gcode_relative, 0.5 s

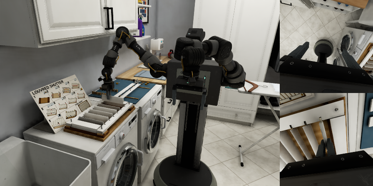R 225 -603 108, 0 0 -100, -100 -2 0, 8. L 605 59 336, 0 0 -100, 0 -100 0, 110. Base. Camera 1396 181 692, -85 -38 -37, -41 91 0

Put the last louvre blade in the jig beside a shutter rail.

T1 G91 G1 X2.5 Y1.4 Z-6.6 A-0.1 B0.1 C0.4 S0.0
